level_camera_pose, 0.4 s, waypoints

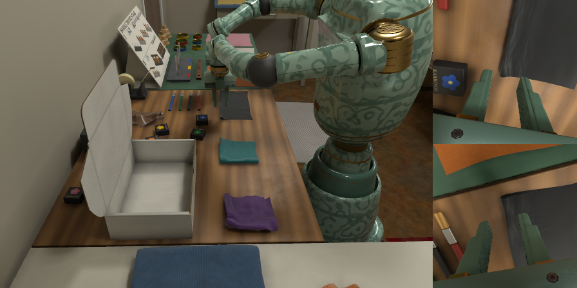R 13 584 1329, 3 100 1, 100 -3 0, 32. L 14 585 1114, 3 100 -1, 100 -3 0, 30. Base. Camera 648, 0 57 82, 100 0 0
R503646582503600501600497500032 L504646528503600499600497500030 B500500500

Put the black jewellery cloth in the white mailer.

R508641588500600501600500500032 L506643531501600500598499518034
